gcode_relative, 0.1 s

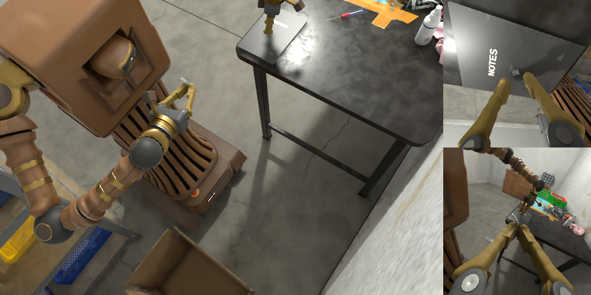R 331 59 978, -26 94 -21, 96 28 7, 2. L 289 467 797, -14 -8 -99, 50 -87 0, 26. Camera 791 -197 1681, -37 23 -90, 78 60 -17

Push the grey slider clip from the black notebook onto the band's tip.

T1 G91 G1 X-0.4 Y-0.4 Z-0.5 A-0.1 B-1.1 C0.5 S0.4
